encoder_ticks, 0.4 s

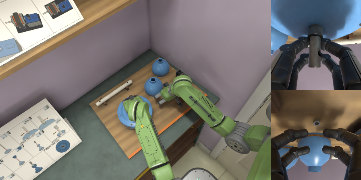R joints -8 -16 36 97 28 -106 -48, 539 -159 901, 50 -2 -87, 4 100 0, 23, tips 18 -20 131, 18 20 130, -18 20 130, -18 -20 130. L joints -20 -30 83 52 20 -73 -68, 596 10 958, 63 -22 -74, 33 94 0, 0, tips 18 5 147, 18 -5 146, -18 -5 146, -18 4 146. Torso joints 735. Base. Camera 130 231 1786, 50 -28 -82, -63 -77 -12
1961,1867,2454,3155,2371,845,1505,23,18,-20,131,18,20,130,-18,20,130,-18,-20,130,1817,1708,2991,2639,2274,1212,1270,0,18,5,147,18,-5,146,-18,-5,146,-18,4,146,735,0,0,2048

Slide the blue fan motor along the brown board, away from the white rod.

1960,1866,2454,3156,2370,845,1506,23,18,-20,131,18,20,130,-18,20,130,-18,-20,130,1818,1677,3003,2659,2278,1202,1272,20,18,25,146,18,-25,146,-18,-24,146,-18,24,146,735,0,0,2048
